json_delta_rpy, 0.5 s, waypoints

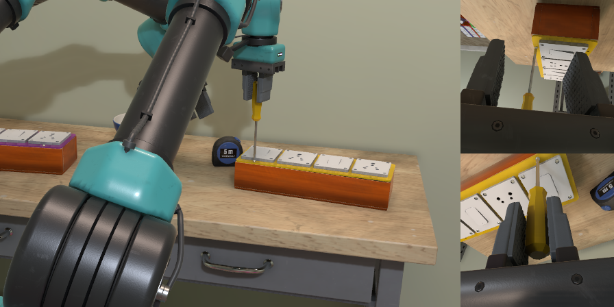R 764 19 210, 0 0 -100, 4 100 0, 20. L 761 163 147, -4 -53 -85, 100 -2 -4, 57. Camera -400 -595 506, 82 48 -31, 51 -86 3

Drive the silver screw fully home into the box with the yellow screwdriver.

{"right": {"position": {"x": 0.8, "y": -0.4, "z": 3.2}, "rotation": {"roll": -0.1, "pitch": 0.3, "yaw": 35.3}, "grip": 0.00}, "left": {"position": {"x": 0.1, "y": 0.0, "z": -0.1}}}
